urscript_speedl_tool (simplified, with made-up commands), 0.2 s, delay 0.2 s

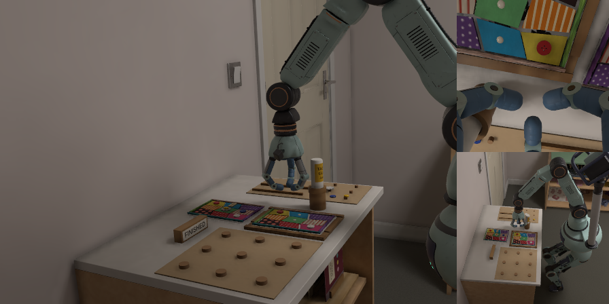R 132 393 1251, 0 100 -1, -66 1 75, 23, tips 0 -20 132, 17 10 133, -17 10 132. Base. Camera 1253, -2 22 98, 100 7 0

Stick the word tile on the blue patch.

speedl(in_tool([-0.189, 0.195, 0.008, 0.00, 0.01, 0.22]), a=5)
rq_move(213)
set_thumb([0.000, 0.000, 0.000])
set_index([0.000, 0.000, 0.000])
set_middle([0.000, 0.000, 0.000])
set_base([0.000, 0.000, 0.00])
